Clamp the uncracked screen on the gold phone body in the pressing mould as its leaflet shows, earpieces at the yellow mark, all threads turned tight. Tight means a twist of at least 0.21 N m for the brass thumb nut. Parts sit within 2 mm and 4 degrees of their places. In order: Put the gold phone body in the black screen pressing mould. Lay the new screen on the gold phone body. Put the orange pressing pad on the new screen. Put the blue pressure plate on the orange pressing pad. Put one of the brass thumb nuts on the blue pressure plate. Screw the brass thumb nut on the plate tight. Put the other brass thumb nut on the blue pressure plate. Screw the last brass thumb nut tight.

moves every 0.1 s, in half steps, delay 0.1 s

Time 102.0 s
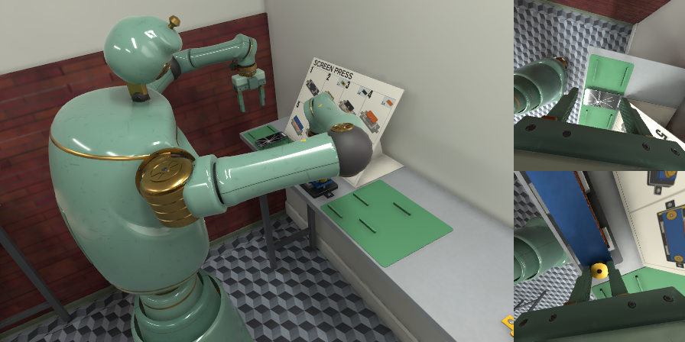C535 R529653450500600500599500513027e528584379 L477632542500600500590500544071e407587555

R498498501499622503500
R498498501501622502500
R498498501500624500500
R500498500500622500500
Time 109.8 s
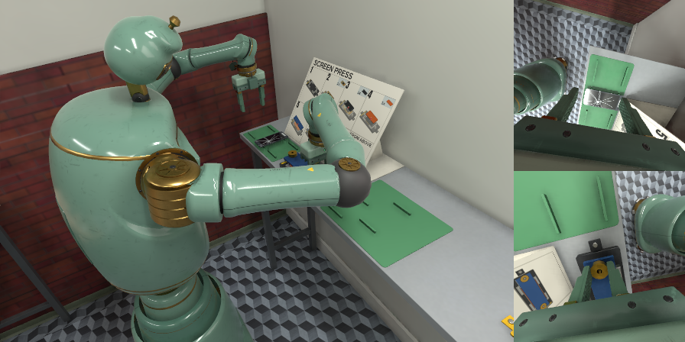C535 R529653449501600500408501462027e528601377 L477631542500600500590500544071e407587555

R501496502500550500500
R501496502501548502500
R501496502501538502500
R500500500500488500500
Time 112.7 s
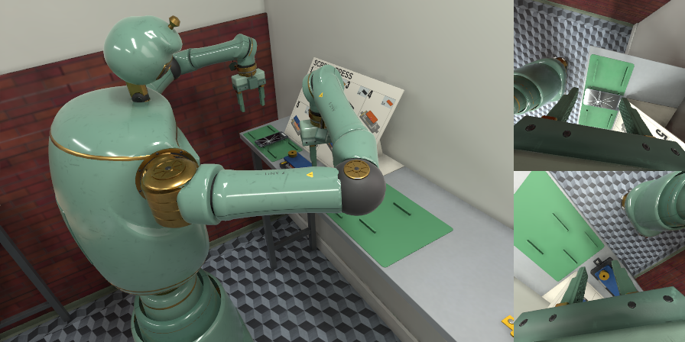C535 R528628429501600501400501500043e528589359 L477631542500600500590500544071e407587555

hold
hold
hold
hold
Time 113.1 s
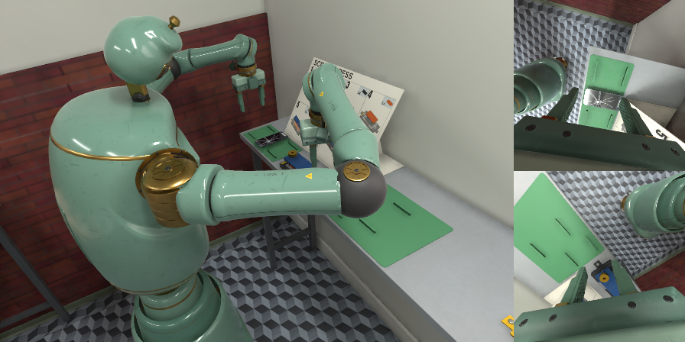C535 R527627427500600500400500500043e528588357 L477631542500600500590500544071e407587555

hold
hold
hold
hold
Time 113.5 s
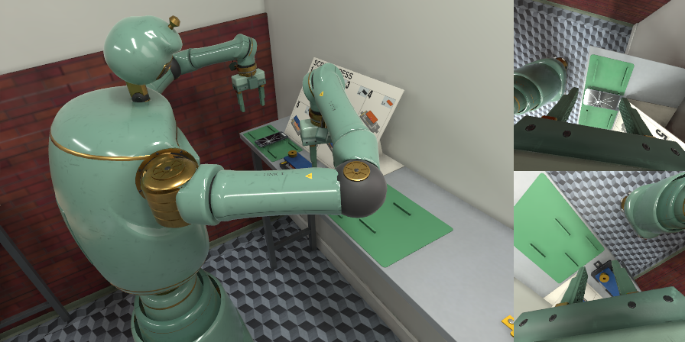C535 R528627427500600500400500500043e528588357 L477631542500600500590500544071e407587555

hold
hold
hold
hold
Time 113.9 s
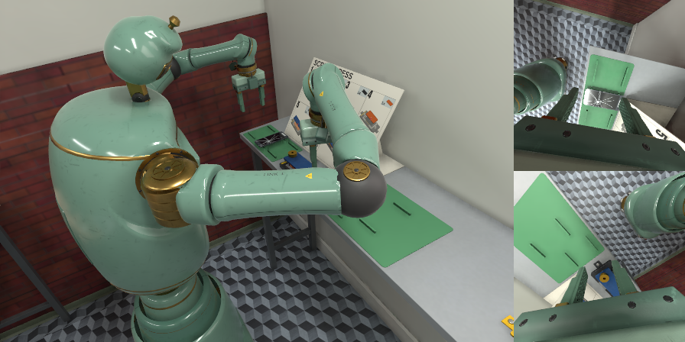C535 R528627427500600500400500500043e528588357 L477631542500600500590500544071e407587555

done
